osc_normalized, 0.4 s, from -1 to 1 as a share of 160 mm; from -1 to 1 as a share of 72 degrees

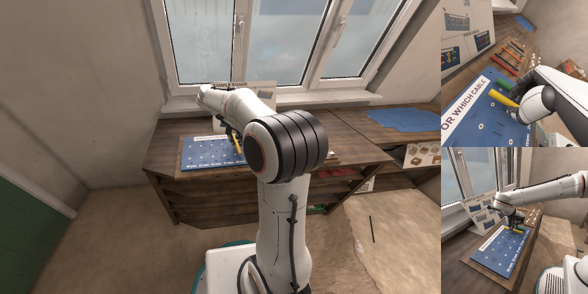R 600 -11 80, 0 -1 -100, 0 -100 1, 14, tips 21 49 176, 34 84 178, 9 85 177, -14 61 79, -31 60 72. Base. Head -7 42. Camera 24 146 578, 74 -9 -67, -12 -99 0

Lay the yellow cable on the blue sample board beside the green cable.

[-0.002, -0.006, -0.082, 0.000, 0.000, 0.000, 0.99, 0.000, 0.000, 0.000, 0.000, 0.000, 0.000, 0.000, 0.000, 0.000, 0.000, 0.000, 0.000, 0.000, 0.000, 0.000, 0.000, 0.000, 0.000, 0.000, 0.000]
